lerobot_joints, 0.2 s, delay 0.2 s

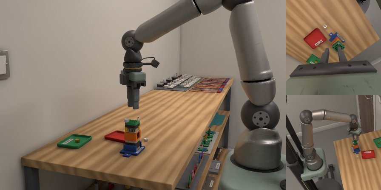R joints -3 8 1 111 -1 61 135, 465 30 166, 0 -1 -100, -76 65 -1, 28. Torso joints 432. Camera 59 998 414, 35 -92 -20, -93 -36 0
{"j1.pos": -3.3, "j2.pos": 8.4, "j3.pos": 1.1, "j4.pos": 110.8, "j5.pos": -0.6, "j6.pos": 60.7, "j7.pos": 135.0, "grip.pos": 26, "t1.pos": 431.6}

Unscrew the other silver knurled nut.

{"j1.pos": -8.7, "j2.pos": 11.6, "j3.pos": 0.4, "j4.pos": 110.3, "j5.pos": -0.1, "j6.pos": 58.0, "j7.pos": 165.2, "grip.pos": 26, "t1.pos": 431.6}
